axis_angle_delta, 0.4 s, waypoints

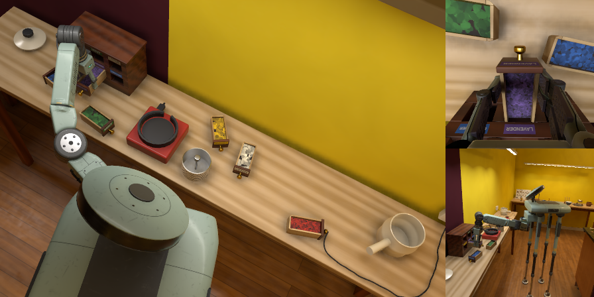R 738 388 85, 8 -3 -100, 30 95 -1, 53. Base. Camera -195 -147 1377, 51 -1 -86, 18 -98 12

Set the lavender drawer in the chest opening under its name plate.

position: 2.1 -0.7 0.0; rotation: 0.50 -0.84 -0.20 0.2; gripper: 4.4
base: 0.0 0.0 0.0
